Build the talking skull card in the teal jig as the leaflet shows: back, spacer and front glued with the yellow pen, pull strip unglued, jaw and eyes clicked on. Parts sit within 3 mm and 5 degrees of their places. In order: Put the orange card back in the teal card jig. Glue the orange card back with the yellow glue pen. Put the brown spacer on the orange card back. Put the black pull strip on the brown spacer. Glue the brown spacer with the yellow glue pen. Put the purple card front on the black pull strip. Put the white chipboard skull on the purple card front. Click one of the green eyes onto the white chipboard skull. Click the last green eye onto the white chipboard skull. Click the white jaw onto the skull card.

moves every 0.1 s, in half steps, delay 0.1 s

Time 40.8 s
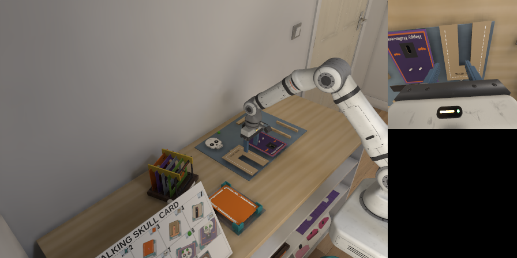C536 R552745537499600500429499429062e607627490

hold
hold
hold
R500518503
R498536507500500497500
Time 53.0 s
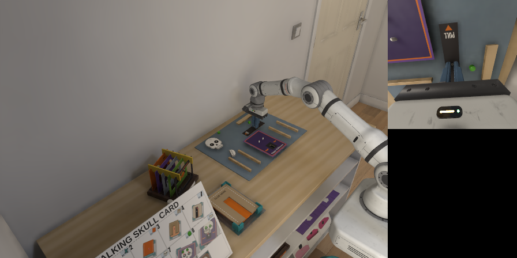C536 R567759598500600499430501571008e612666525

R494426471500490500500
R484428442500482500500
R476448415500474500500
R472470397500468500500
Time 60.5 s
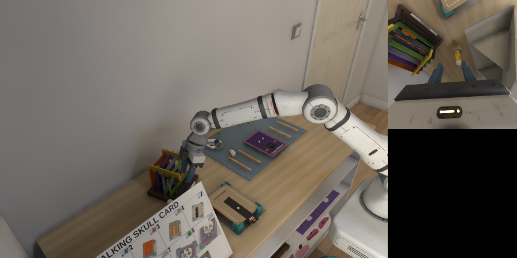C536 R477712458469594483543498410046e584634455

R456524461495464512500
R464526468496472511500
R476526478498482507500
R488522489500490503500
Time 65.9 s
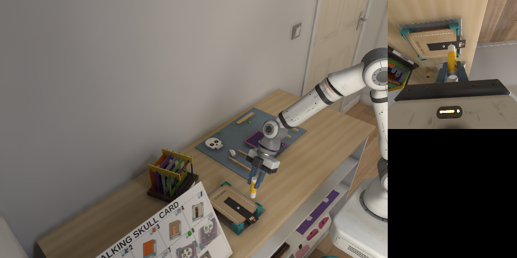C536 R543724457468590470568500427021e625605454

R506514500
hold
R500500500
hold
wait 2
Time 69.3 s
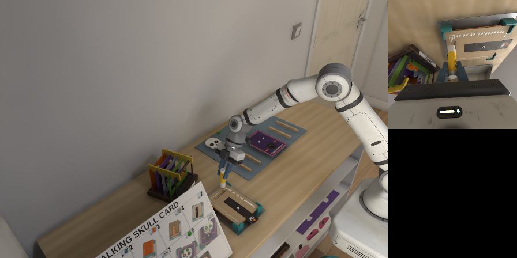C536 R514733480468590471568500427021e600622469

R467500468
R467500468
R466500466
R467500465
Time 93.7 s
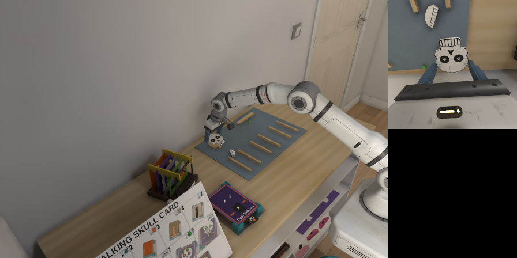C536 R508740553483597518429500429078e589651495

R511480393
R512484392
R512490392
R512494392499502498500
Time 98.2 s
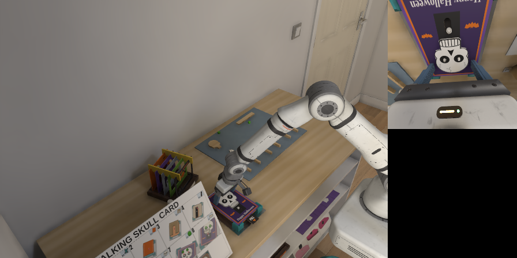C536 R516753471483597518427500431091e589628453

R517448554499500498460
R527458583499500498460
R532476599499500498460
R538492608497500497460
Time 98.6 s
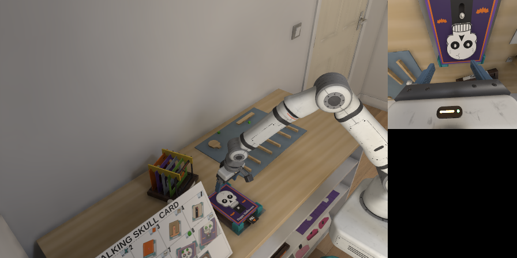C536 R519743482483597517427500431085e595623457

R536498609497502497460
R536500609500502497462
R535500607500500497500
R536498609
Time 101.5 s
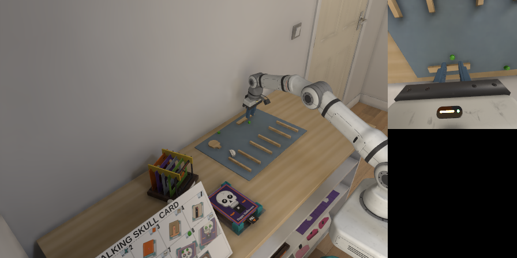C536 R561749609490599510427500431029e613668526

R495542504499500498500
R497546503
R498532501
R500520500
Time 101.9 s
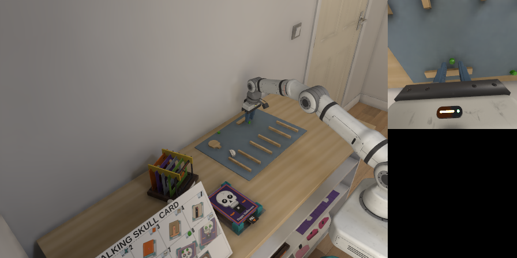C536 R560756610491599510427500431029e612674527

R500518500
hold
hold
R502498499
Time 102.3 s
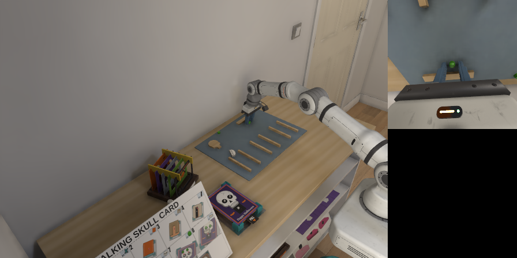C536 R560759610491599510427500431029e611676527

R502500499500500500471
R500500500
hold
hold
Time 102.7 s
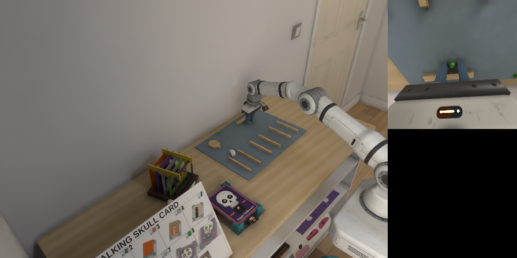C536 R560759610491599510427500431021e611676527

hold
hold
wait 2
R500488500
R500472497
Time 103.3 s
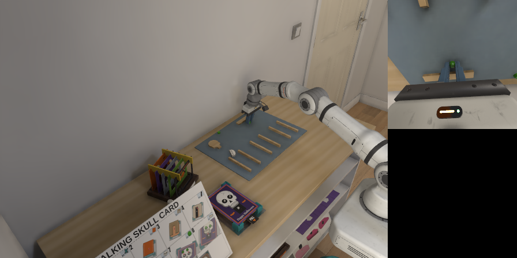C536 R560759610491599510427500431013e611676527

R497444487
R491424468
R480426440
R474448414
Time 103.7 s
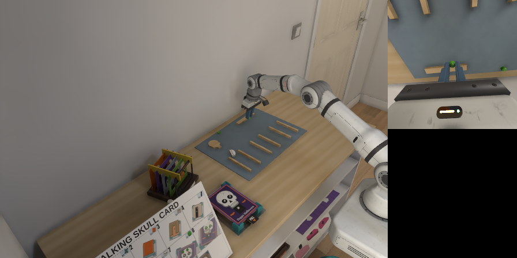C536 R559747606491599510427500431013e612667525

R469472400
R467486394
R467496391
R467498391
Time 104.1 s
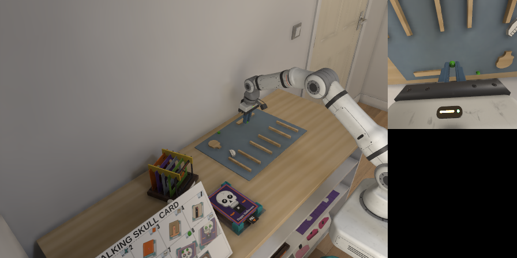C536 R552742584491599510427501431013e609647513

R467498391
R467498391
R467500391
R467500391
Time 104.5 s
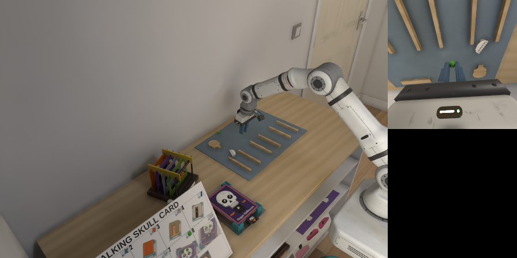C536 R545742562491599510427501431013e607636500

R467500391
R467498391
R465498393
R467498391
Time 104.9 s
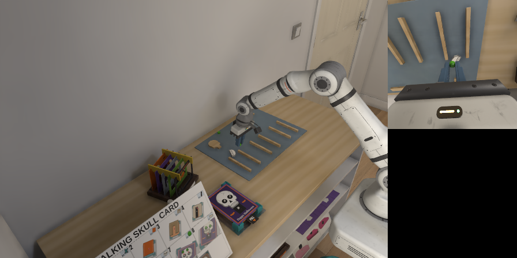C536 R538742539491599510427501432013e604629489

R467500391
R467498391
R465498393
R465500393
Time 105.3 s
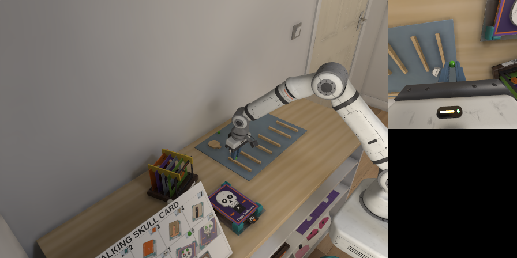C536 R531741516492599510427501432013e601625477

R467500391
R467500391
R467498391
R467500391
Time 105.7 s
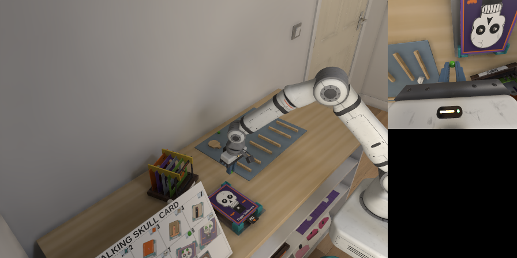C536 R524741493492599510427501432013e597624466

R469504397
R470512407
R476520426
R483526443
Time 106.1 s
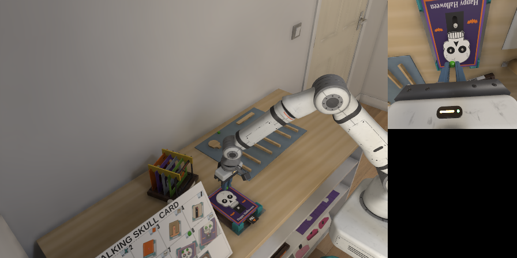C536 R517743472492599510427501432013e593625456

R491528465
R496526483
R498516494
hold
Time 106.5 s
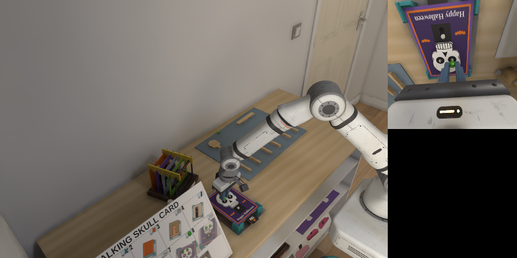C536 R516749466492599510427501431013e590628452

hold
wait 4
R503502500
R503508500
R503512500
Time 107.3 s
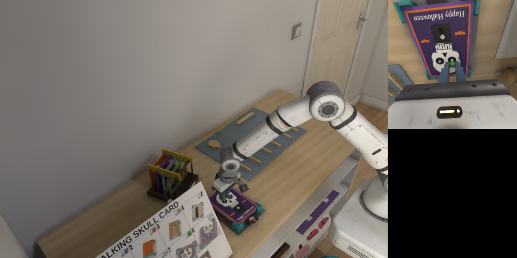C536 R516749466491599510427501431013e589628452

R500514500
R500514500
R500512500
R501512502
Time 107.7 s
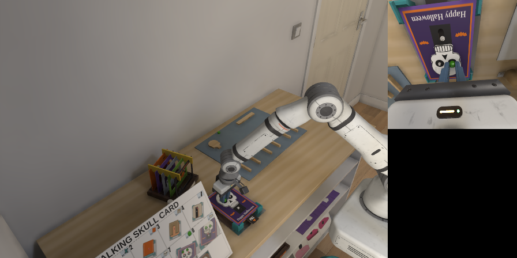C536 R516752466492599510427501431013e588629452

R501518502
hold
hold
R501504502
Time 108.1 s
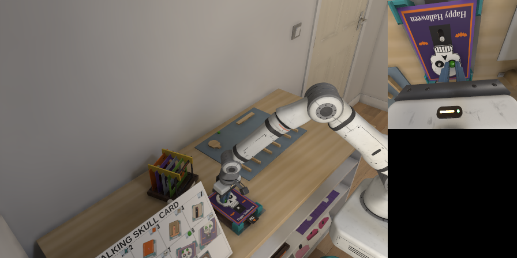C536 R516752466491599510427500431013e588630452

R501494502
R501492502
hold
hold
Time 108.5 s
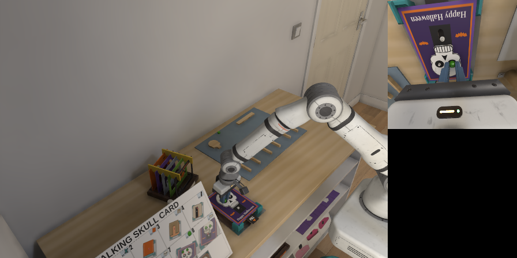C536 R516752466492599510427501431013e588629452

hold
hold
R500502500
R500504500500500500511
hold
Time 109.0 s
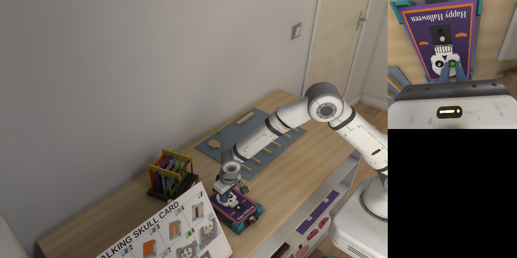C536 R516751466491599510427500431013e588629452

hold
hold
hold
hold
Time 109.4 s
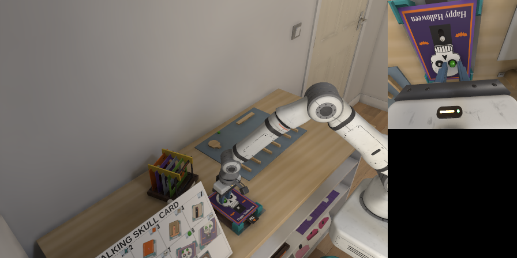C536 R516752466491599510427500431024e588629452

R500488500
R501476504
R502460530501500502500
R504456563503500503504
R502466591504500505500
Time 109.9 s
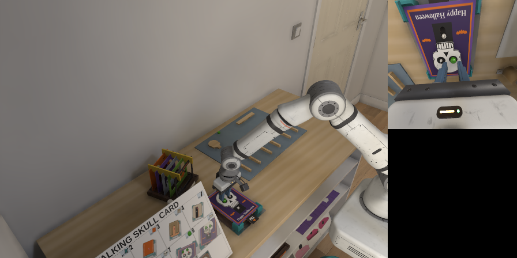C536 R516747468491599510427500431024e590627453

R502482607
R503494614505500503500
R503498616505500503500
R504500615505500503500
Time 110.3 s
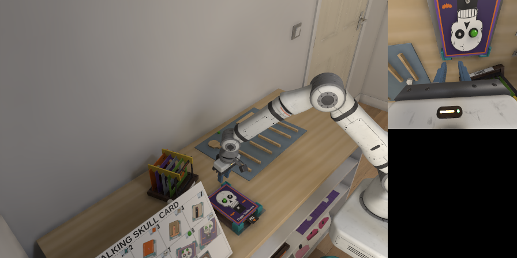C536 R516742489488598513427500431028e593626462

R503498614504502505500
R503500614505500506500
R503498614507500505500
R503498614505500503500
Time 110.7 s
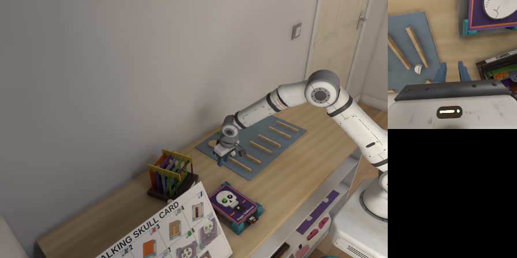C536 R517742513485598515427500432028e594630474

R503500614505500503500
R503500616504500505500
R503498614504500505500
R503498614507500505500
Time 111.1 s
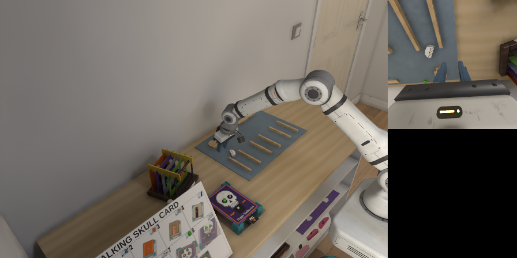C536 R518742538483597518427500431028e594636485

R503498614507500505500
R504498615505502503500
R505500612504502505500
R502504607505500506500
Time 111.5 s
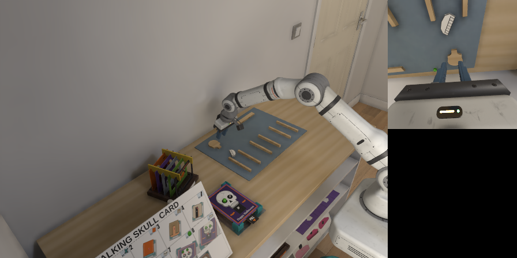C536 R518742562480596522427500432028e595645497

R503508598
R502514582504500502500
R502520564504500502500
R501524538
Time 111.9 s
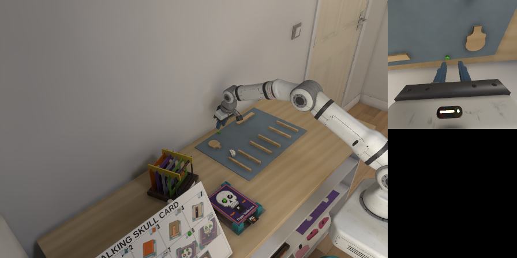C536 R519744582478595524427500432028e595658507

R500522518
R500514506501500502500
hold
hold
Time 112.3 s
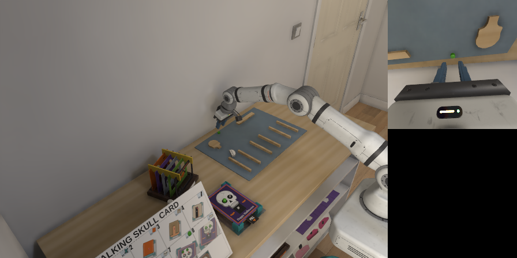C536 R519748588477594525427500432028e595664511

hold
hold
R494510502
R490520506
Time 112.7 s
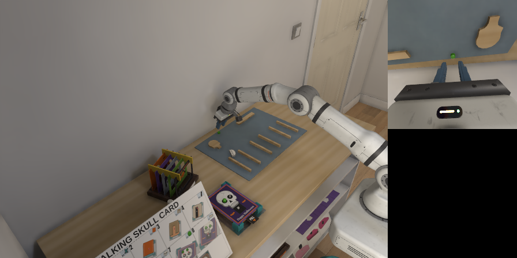C536 R519748588477594525427500432028e595664511

R490528506
R493528504
R497526503
R500526500
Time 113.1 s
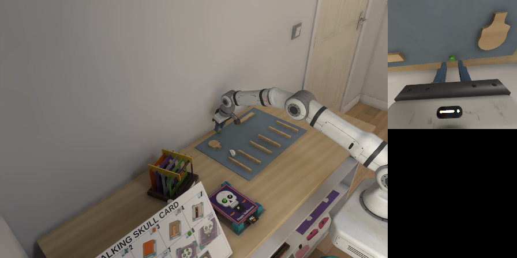C536 R517754589477594525427500432028e593670512

R500522500
R500518500
R500510500
hold
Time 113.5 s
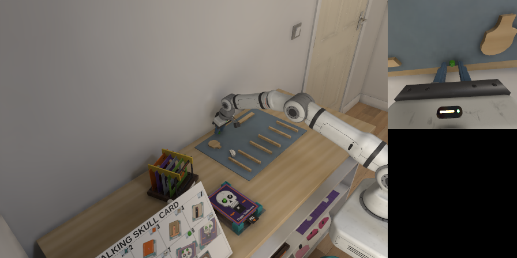C536 R517759589477594525427500432028e593673512

hold
R502498499500500500472
hold
hold
hold
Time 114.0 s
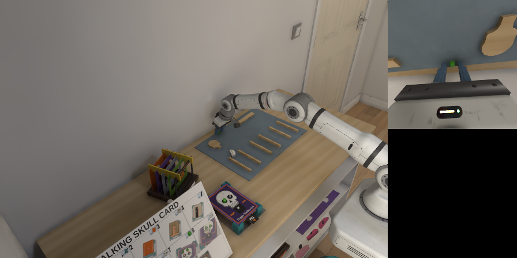C536 R517759589477594525427500432028e593673512

hold
hold
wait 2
R500488500
R500472497
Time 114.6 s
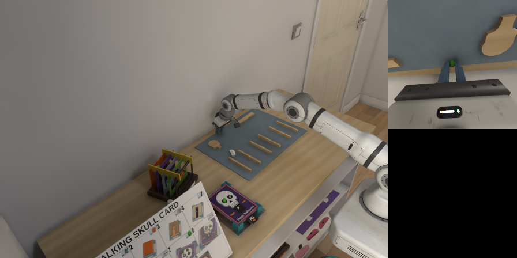C536 R517759589477594525427500432014e593673512

R501442486
R501424467
R502426435
R504448407
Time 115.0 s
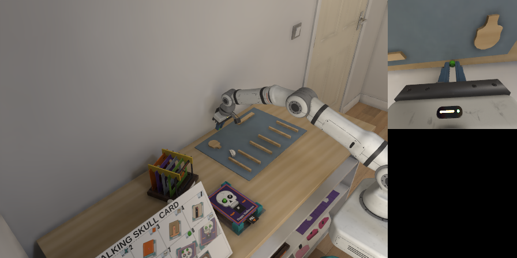C536 R517748586476594525427500432014e594664510

R504472391
R504488385
R506498384
R506500384
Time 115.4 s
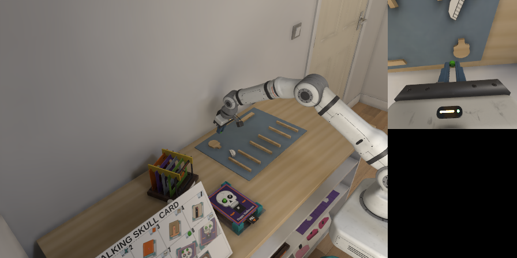C536 R518741565476594526427500432014e596644497

R506500384
R503498384
R503498384
R506500384
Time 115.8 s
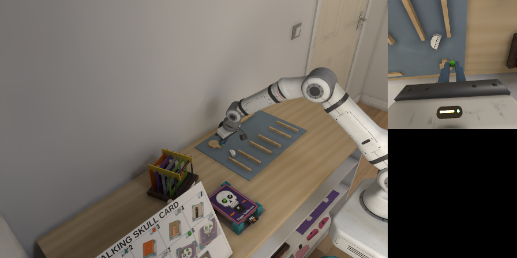C536 R519741540476594525427500432014e597633484

R506500384
R504498385
R503498384
R504500383
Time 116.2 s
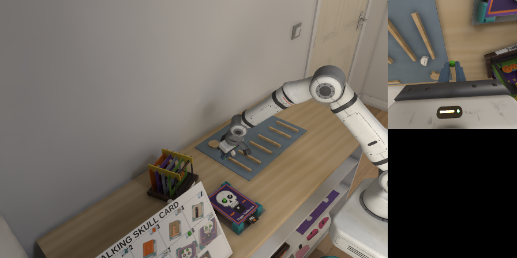C536 R520741516477594526427500432014e598625472

R506500384
R505500387
R504504391
R505510398
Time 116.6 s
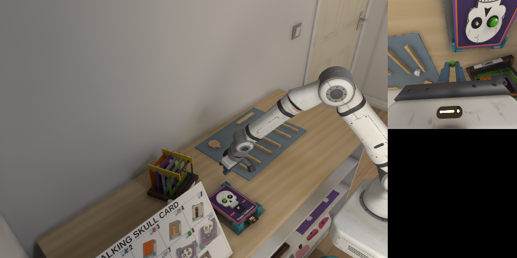C536 R521741492477594526427500432014e599621460

R505520417
R502528438
R500532463
R500526482
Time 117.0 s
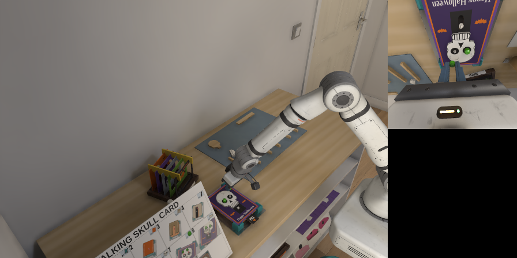C536 R522745474477594526427501432014e597621451

R500514494
R502504499
hold
hold
hold
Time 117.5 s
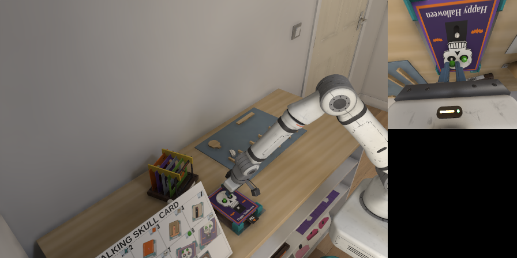C536 R522748471477594525427500432014e595622450

R500500500
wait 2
R501504502
R503510503
R501514502
R500514500
R500514500
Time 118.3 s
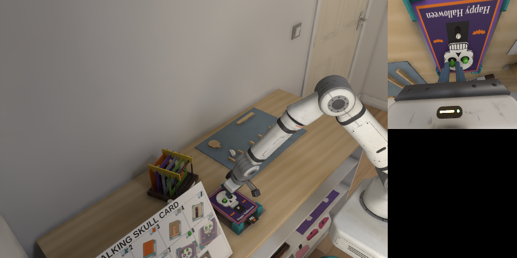C536 R522750472477594525427500432014e594623451

R498516501
R498516501
R498520501
R498520501
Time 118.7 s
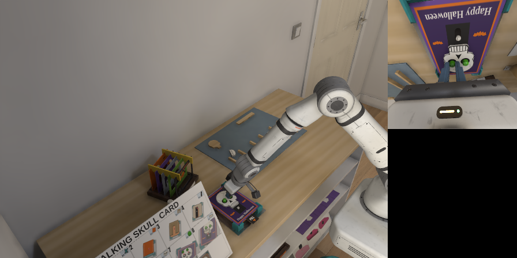C536 R522751471476594526427500432014e593624451

R498518501
R498508501
R498498501
R498496501
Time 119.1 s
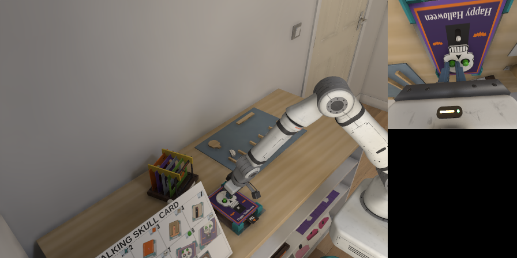C536 R522751471476594526427500432014e593624450

hold
hold
hold
hold
R500486503
